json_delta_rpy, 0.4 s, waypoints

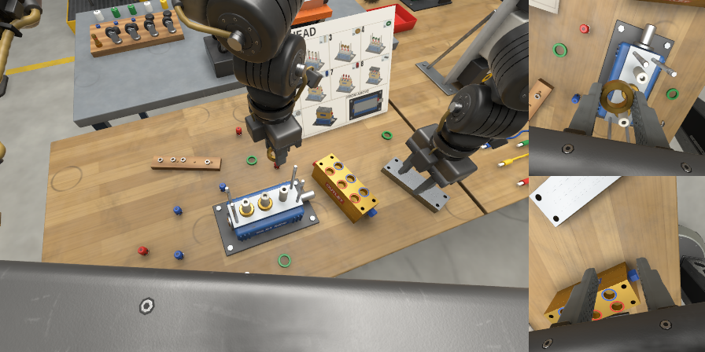R 398 -311 141, 0 0 -100, -92 -39 0, 44. L 407 -5 213, 4 -7 -100, -88 -48 0, 34. Base. Head 3 60. Camera 116 3 621, 50 2 -87, 5 -100 0

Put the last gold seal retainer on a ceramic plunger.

{"right": {"position": {"x": 0.2, "y": 0.2, "z": -0.1}}, "left": {"position": {"x": -36.9, "y": -24.0, "z": -39.7}, "rotation": {"roll": 0.1, "pitch": 0.1, "yaw": -5.3}, "grip": 0.00}, "base": {"forward": -0.1, "left": 0.0, "turn_left": 0.0}}
